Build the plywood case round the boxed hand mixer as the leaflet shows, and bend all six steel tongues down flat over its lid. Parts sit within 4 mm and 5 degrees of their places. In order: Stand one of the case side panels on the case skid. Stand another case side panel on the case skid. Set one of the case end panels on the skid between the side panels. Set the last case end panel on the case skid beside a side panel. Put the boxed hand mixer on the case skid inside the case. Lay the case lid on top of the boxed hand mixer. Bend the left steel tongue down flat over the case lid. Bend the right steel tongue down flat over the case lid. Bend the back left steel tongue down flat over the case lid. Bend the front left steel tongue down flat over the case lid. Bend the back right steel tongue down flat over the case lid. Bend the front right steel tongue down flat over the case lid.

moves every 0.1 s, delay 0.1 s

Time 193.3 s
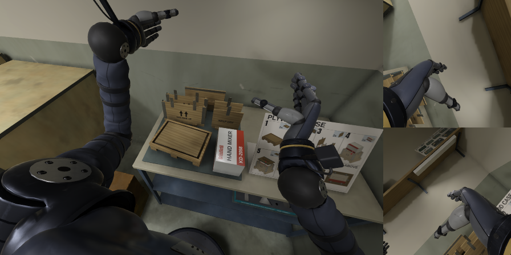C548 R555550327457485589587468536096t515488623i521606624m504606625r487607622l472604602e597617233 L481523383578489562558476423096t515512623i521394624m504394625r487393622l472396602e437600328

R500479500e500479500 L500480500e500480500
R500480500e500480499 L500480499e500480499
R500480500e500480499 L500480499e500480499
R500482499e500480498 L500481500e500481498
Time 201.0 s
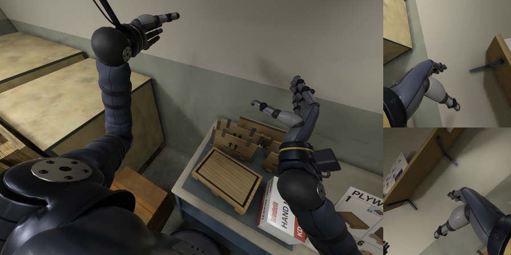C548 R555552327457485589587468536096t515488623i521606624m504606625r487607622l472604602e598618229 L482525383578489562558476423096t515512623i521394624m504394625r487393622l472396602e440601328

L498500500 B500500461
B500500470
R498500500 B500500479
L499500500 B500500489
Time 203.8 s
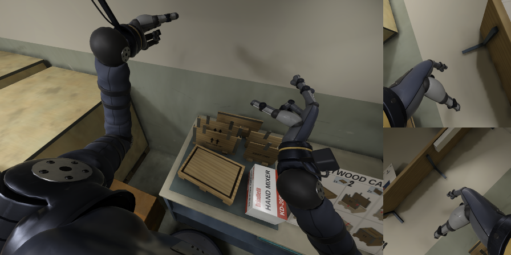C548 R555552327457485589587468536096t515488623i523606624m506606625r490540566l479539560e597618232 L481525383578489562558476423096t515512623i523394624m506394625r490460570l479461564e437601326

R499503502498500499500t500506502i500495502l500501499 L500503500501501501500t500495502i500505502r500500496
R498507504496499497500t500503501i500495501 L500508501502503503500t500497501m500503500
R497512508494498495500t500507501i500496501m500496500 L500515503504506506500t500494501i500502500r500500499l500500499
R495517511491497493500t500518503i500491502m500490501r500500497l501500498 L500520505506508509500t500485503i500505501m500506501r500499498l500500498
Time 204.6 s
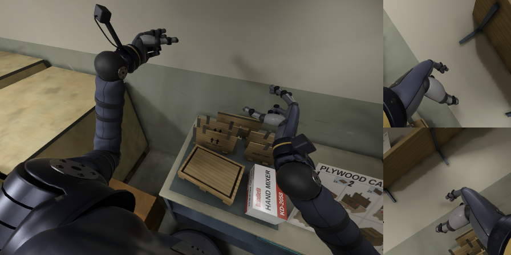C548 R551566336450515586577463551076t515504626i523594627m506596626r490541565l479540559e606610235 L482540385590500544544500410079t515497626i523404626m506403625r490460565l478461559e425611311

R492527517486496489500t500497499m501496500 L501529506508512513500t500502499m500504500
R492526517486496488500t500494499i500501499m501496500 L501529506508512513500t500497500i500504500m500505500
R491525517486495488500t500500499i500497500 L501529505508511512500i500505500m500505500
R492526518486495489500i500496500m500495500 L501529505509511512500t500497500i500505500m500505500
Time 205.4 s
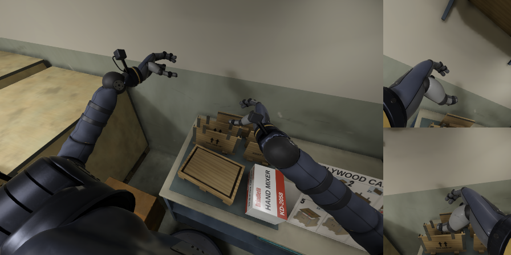C548 R544591351454563562556467575063t515507625i523585626m507584626r490541566l479539560e609596251 L484567389595528515505533406066t515495625i523414625m506414625r490459566l478461560e403603300

R491526518486496489500t500504500i500496500m500496500 L502529505509511513500i500505500m500504500
R491526518486496489500t500507500m500494500 L503529505509512513500t500493500i500505500m500505500
R491527518486496488500t500503500i500496500e488483525 L503529505509512513500t500492500i500505500m500504500
R491527518486496489500t500507500i500496500m500494500e486482526 L503528505509511513500m500504500l501500499
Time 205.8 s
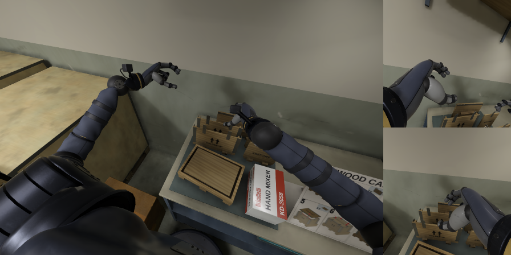C548 R540604358462581545546475585051t515513625i523581626m507577626r490541566l479539560e605589261 L485580391589545503482543412054t515489625i523420625m506420625r490459566l478461560e404603303

R491527518486496489500t500504500i500495500 L503529505508511513500t500499500i500503500m500503500l501500500
R490527518486495489500t500507500i500495500m500494500 L503529505508512513500t500496500i500505500m500505500
R490527519487495489500t500504500i500494500 L503528505509512513500i500505500m500505500
R491528519487496489500t500504500i500494500m500496500 L503528505509511512500t500492500i500505500m500505500
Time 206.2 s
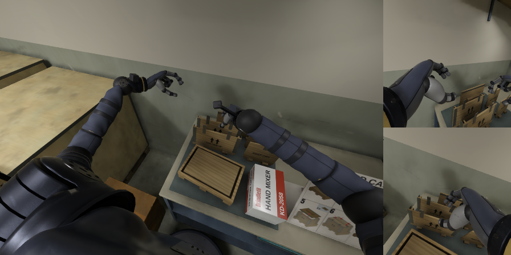C548 R536616365474594524537486592038t515520625i523575626m507571626r490541566l479539560e595583272 L486593393579561495458548423044t516484625i523425625m506425625r490459566l479461560e409603308

R491529517487496489500t500504500i500494500 L504529504509511512500t499495500i500505500m500504500
R491529515488496490500t500508498i500496499m500495498r500500499l500500499e469486521 L504528504508511513500t499495500
R493529512491497492500t500503500i500498500m500500499r500499500l500499500e474486516 L503525504508510512500t500492498i500505499m500505499r500500499l500500499
R496526509494499495500m500501500e478493511 L502522503507509510500t501484496i500508498m500508497r500500497l500500497
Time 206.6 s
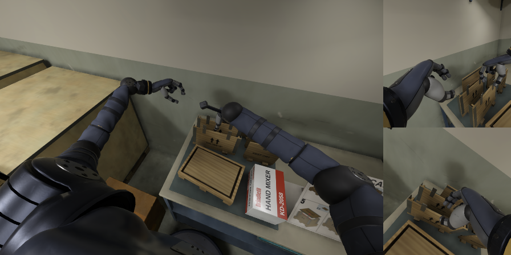C548 R533630371488599506530498595027t515526624i523569625m507567624r490540566l479539559e582578281 L487606395566575492438547437032t515477625i523430625m506430625r490459566l479461560e414602313

R498521504497500498500 L502517502505506507500t501500500i500499500m501500500r500500501l499500500
R500513501 L502510501503504505500t500505501l500500501
R501507499r500501500
hold
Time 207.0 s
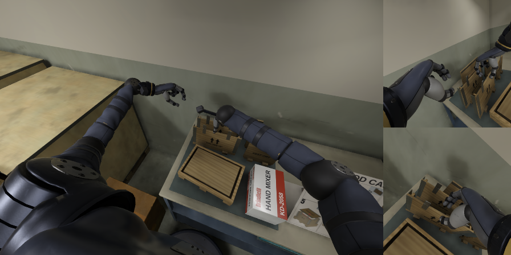C548 R532636372490599503530500595030t515525625i523569626m507569625r490540566l479538560e578580282 L487611395559580491430545444031t515476624i523430625m507430625r490460566l479461559e416601316

hold
hold
R502503500 L500500500
R505506499t500504500i500496500m500496500
R507512499500501499500t500505499i500497499m500498499r500500499l500501499
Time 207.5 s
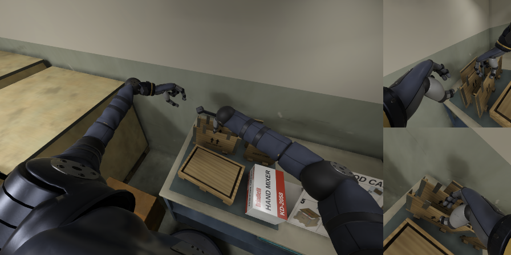C548 R533637372490599503530500595029t515525625i523569626m507569625r490540566l479538560e579580282 L487611395559580491430545444032t515477624i523430625m507430625r490459566l479461560e416601315

R507516499t500504500i500496500m500497500r499500500l500501500
R504520499500501500500t500503500i500498500
R502520500t500507498i500496499m500496499r500500498l501500499
R499515500t500501500i500499500m500499500r501500500l501500500
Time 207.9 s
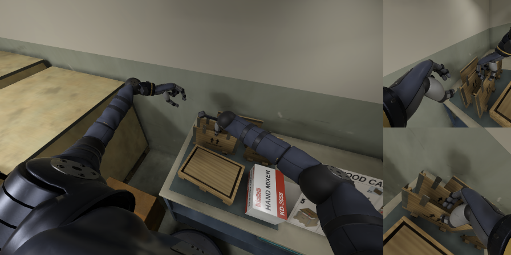C548 R535644372490599503531500595020t515530624i523565626m507566625r490540566l478539560e577584280 L487611395559580491430545444032t515477624i523430625m507430625r490459566l479461560e416601316

R499510500t500506498i500496499m500497499r500500499l500500499
R499505500t501510497i499494498m499495498r500500497l500500497
Rt501514496i499492498m499493498
Rr500500497
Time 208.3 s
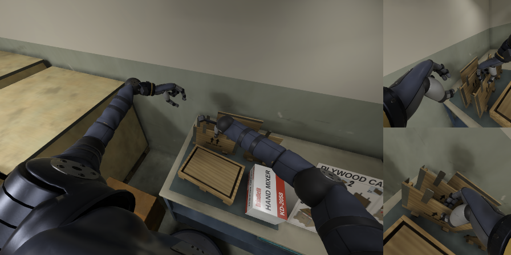C548 R535648372490599503531500595007t516538622i523559624m506561623r490540563l479539557e576585280 L487611395559580491430545444032t515477624i523430625m507430625r490459566l479461560e416601316

Rt501508497r500500497l501501498
Rt501508497i500495499m500497499l501501498
Rt501509497r500500497l501501498
Rm500497499r500501497l500500498
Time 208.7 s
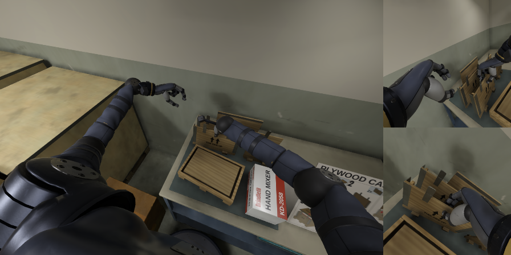C548 R535648372490599503531500595002t516540622i523557624m506558623r490540560l479540554e576585280 L487611395559580491430545444032t515477624i523430625m507430625r490459566l479461560e416601316

Rt501510497i499495498m500497499l500500498
Ri499494498r500501498l500500498
Rl500501498
R501499500r499501499
R501497500t501509497i499495499m500497500r499501499 L500500500501501501500
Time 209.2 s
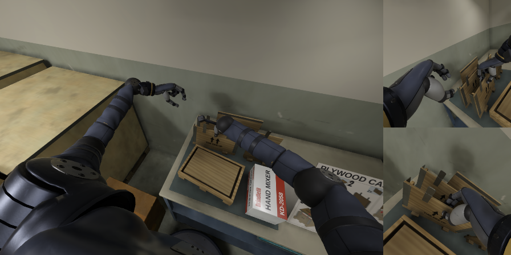C548 R535648372490599503531500595002t516540622i523557624m506557623r490541557l478541551e576585280 L487611395559580491430545444032t515477624i523430625m507430625r490459566l479461560e416601316

R500492500t501508498 L500500500502502503500
R500484500r500501499 L501499500503504505500
R500476498i499494498 L501499499504506507500
R498470492m500496499e515485500 L501498499506508509500
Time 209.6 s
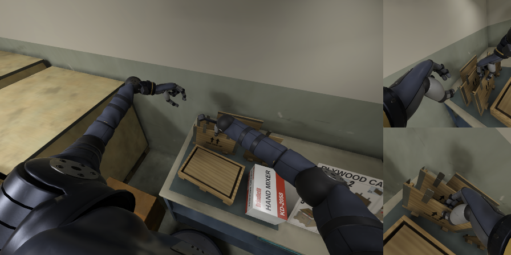C548 R535644372490599503531500595002t516540623i523557625m506557624r490543556l478541551e578583280 L487611395554583491426543449032t515477624i523430625m507430625r490459566l479461560e416599317

R497466485 L501498499507509510500
R495470475500501501500 L502499499506508509500
R492477465500503502500 L502499499505507507500
R490487455501504503500t501509497 L501499499504505505500
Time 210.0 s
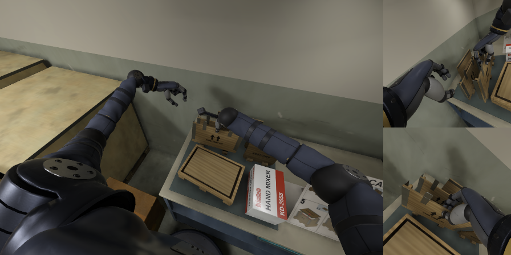C548 R533631364489599504533500595002t516540623i523556625m506557625r490543556l478541551e587580278 L487612395542591493415536462032t515477624i523429625m507430625r490459566l479461560e418596321

R489494449501505503500e521509485 L500499499502503504500
R489499446500505503500e518509486
R488500446500505503500e514511486
R487501446501505503500e510514486
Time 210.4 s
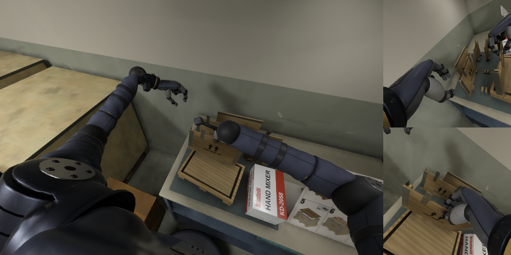C548 R529629342486599507539499592002t516540623i523556625m506557625r490543556l478541551e595584272 L487611395537593494412533467032t515477624i523429625m507430625r490459566l479461560e418595323

R487501446501506503500e507515487
R489501450500505503500e504515489
R491500457500504503500e501513491
R493500468500503502500e499510494
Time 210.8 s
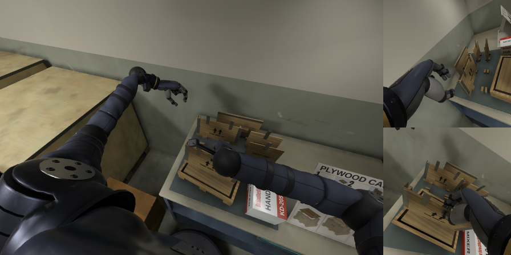C548 R524629321482598510546499589002t516539623i523556625m506557625r490543556l478541551e598590267 L487611395537593494412533466032t515477624i523429625m507430625r490459566l479461560e418595323

R495501480500502501500e498506497
R497501490499501501500
hold
hold
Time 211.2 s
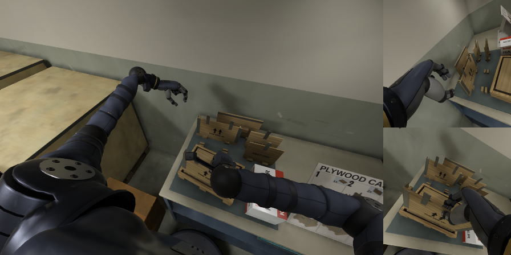C548 R522629313480597511548500587002t516539623i523556625m506557625r490543556l478541551e597592266 L487611395537593494412533466032t515477624i523429625m507430625r490459566l479461560e418595322

hold
hold
hold
L501499499
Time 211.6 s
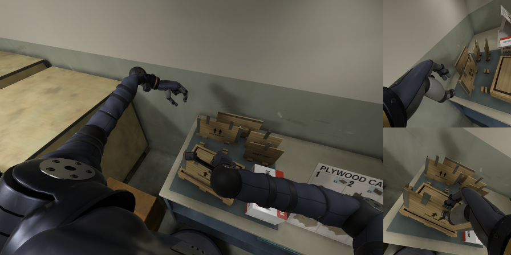C548 R522629313480597511548500587002t516539623i523556625m506557625r490543556l478541551e597592266 L487611395537593494412533466032t515477624i523429625m507430625r490459566l479461560e418595322

hold
hold
hold
R501498500501501501500
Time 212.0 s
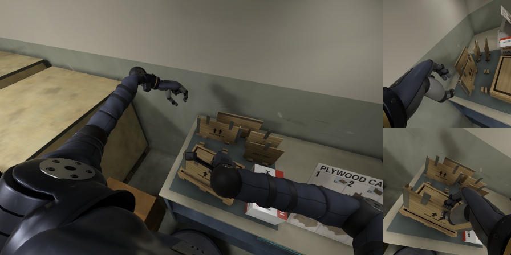C548 R522629313480597511548500587002t516539623i523556625m506557625r490543556l478541551e597592266 L487611395537593494412533466032t515477624i523429625m507430625r490459566l479461560e418595322

R501496500501501502500
R501495499501501503500
R500495500502502503500
R498498501
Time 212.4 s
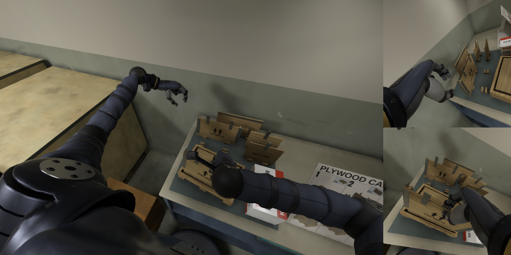C548 R522628313477597512550501587002t516539623i523556625m506557625r490543556l478541551e598592265 L487611395537593494412533466032t515477624i523429625m507430625r490459566l479461560e418595322

R496501501
R493502502
R490502504500500501500 L500500500
R489501504
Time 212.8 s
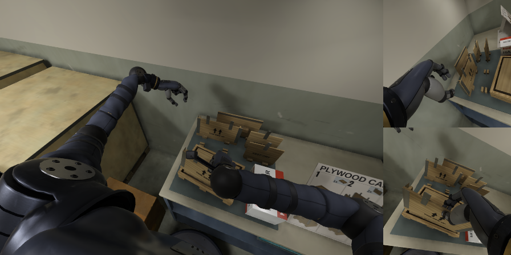C548 R520628314477596513551500586002t516539623i523556625m506557625r490543556l478541551e595593266 L487611395537593494412533466032t515477624i523429625m507430625r490459566l479461560e418595322

R488500504
R488500504
R488500504
R490500504e490498508
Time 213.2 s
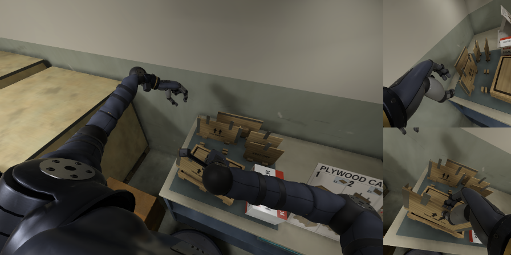C548 R515629316476596513551501586002t516539623i523556625m506557625r490543556l478541551e590595269 L487611395537593494412533466032t515477624i523429625m507430625r490459566l479461560e418595322

R491500504t502510497i499495499m500496498
R495501503
R498501502
hold
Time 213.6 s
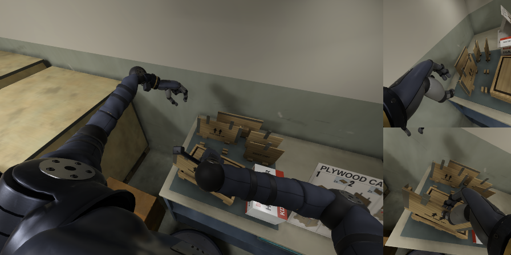C548 R511629318476596513551501586002t516539624i523556625m506556625r490543556l478541551e588594270 L488611395537593494412533466032t515477624i523429625m507430625r490459566l479461560e418595322

hold
R500500499
hold
hold
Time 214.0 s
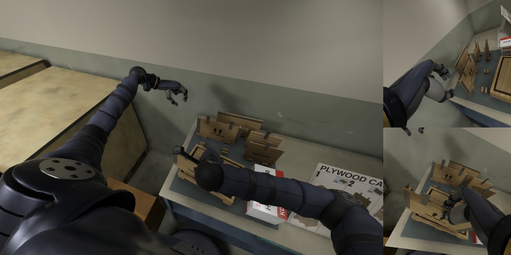C548 R511630318476596513551501586002t516539624i523556625m506556625r490543556l478541551e588594270 L487611395537593494412533466032t515477624i523429625m507430625r490459566l479461560e418595323

hold
R502499498
R504500496501499500500
R506501493501499499500
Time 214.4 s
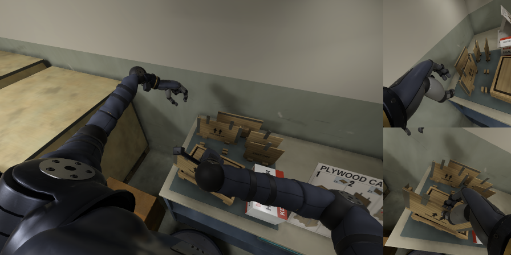C548 R512630318476596514550500586002t516539624i523556625m506556625r490543556l478541551e589594270 L487611395537593494412533466032t515477624i523429625m507430625r490459566l479461560e418595322

R507501491501499499500
R510501491
R512501492501500499500
R512501492
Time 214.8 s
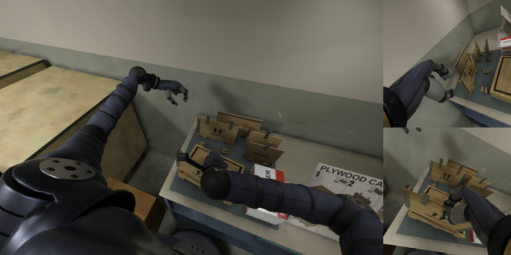C548 R516631314477596515550498587002t516539624i523556625m506556625r490543556l478541551e593595267 L487611395537593494412533466032t515477624i523429625m507430625r490459566l479461560e418595323

R511501492500500499500e510497495
R508502494499500498500
R504503497499500497500
R499505499498500496500
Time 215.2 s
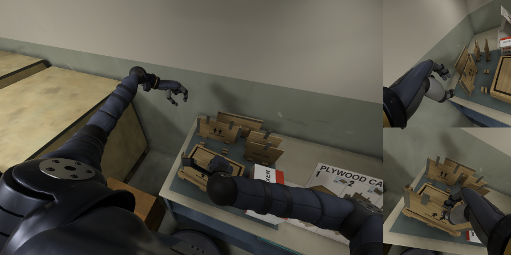C548 R520632312480597514549497587002t516539624i523556625m506556625r490543556l478541551e595594266 L487611395537593494412533466032t515477624i523429625m507430625r490459566l479461560e418595323

R495506502498500496500
R494507503498500496500
R495507502498500497500
R497506501499500498500
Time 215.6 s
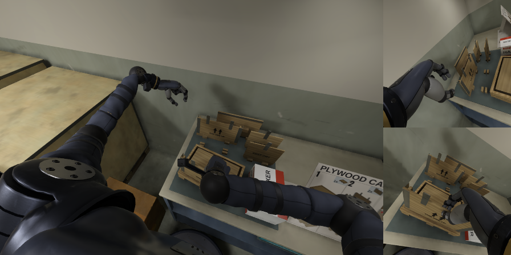C548 R518635312485598511549497587002t516539624i523556625m506556625r490543556l478541551e591595268 L487611395537593494412533466032t515477624i523429625m507430625r490459566l479461560e418595322

R499504501
R500502500
hold
hold
R500502500t502508497i500496498m500498499
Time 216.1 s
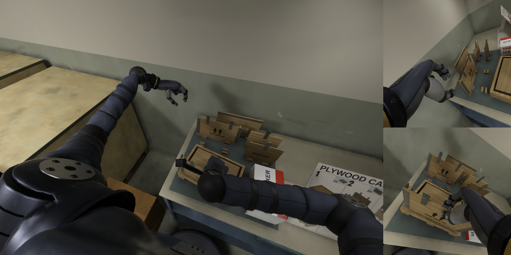C548 R518636313486598512549497587002t516540624i523556625m507557624r490543556l478541551e591595268 L487611395537593494412533466032t515477624i523429625m507430625r490459566l479461560e418595323

Rt501503499i500499499m500499499
Rt500499500i500501500m500501500
Rt500498500i499502500m500502500
Rt500497500i499503500m500503500
Rt500497500i500503500m500503500
Rt500497500i500503500m500501500r500499501l500499501
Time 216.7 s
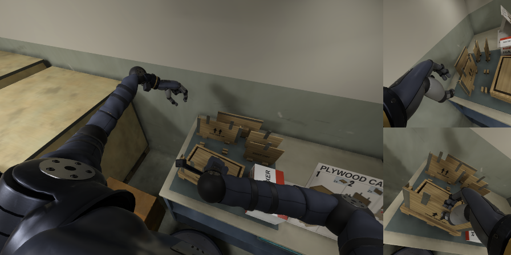C548 R518636313486598511549497587007t516537624i523559625m507559624r490543556l478541551e591595268 L487611395537593494412533466032t515477624i523429625m507430625r490459566l479461560e418595323

Rt499497500i501502500m500501500r500497503l501498503
Rm500501501r500498506l501498505
Rt499498500r500499504l500499504
Rr500500503l500500502
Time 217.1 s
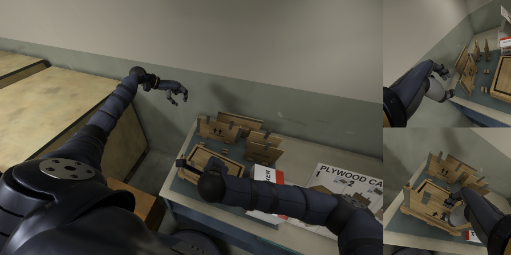C548 R518636313486598511549497587013t516534624i523561625m507561625r490540560l479539555e591595268 L487611395537593494412533466032t515477624i523429625m507430625r490459566l479461560e418595323

Rr500500502l500500502
Rr500500502
Rr500500502
Rr500500502l501500502
